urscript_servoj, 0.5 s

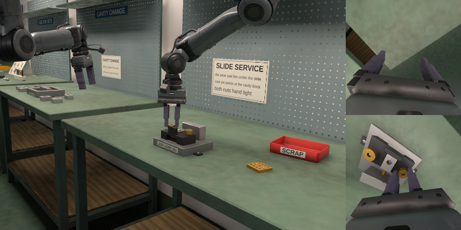R joints 18 54 -68 111 -59 -48 120, 235 -244 79, 0 0 -100, -9 100 0, 26. L joints -4 -5 -7 107 13 -96 87, 426 164 179, 11 -13 -99, -99 -6 -10, 94. Torso joints 650. Base. Camera -834 -458 336, 96 19 -20, 20 -98 2
servoj([0.3166, 0.9374, -1.1908, 1.9401, -1.0211, -0.8311, 2.0922]) # right
rq_move(185) # right
servoj([-0.0719, -0.0895, -0.1250, 1.8639, 0.2216, -1.6826, 1.5174]) # left
rq_move(0) # left
set_torso([0.650])
set_base([0.000, 0.000, 0.0000])

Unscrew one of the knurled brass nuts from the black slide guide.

servoj([0.4716, 0.9622, -1.3924, 1.9495, -0.9573, -0.7855, 0.9957]) # right
rq_move(255) # right
set_base([0.000, 0.000, -0.0001])
